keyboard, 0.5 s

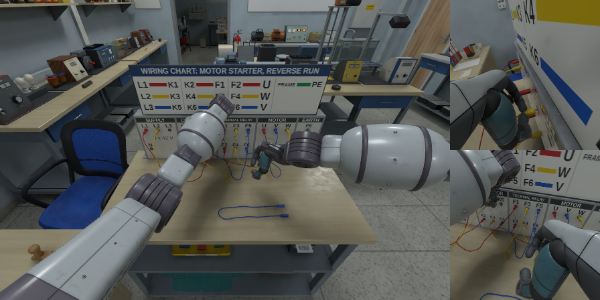R 105 501 520, -42 91 3, 8 0 100, 13, tips 24 35 133, 26 82 136, 9 54 92. L -144 526 797, -6 93 36, 100 5 4, 0, tips 24 -44 134, 28 -69 136, 9 -56 78. Base. Head 0 38. Camera 1519, 0 62 79, 100 0 0

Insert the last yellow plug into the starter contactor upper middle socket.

L> r2 w3 thumb 0 2 1 index 0 -1 1 middle 0 0 1
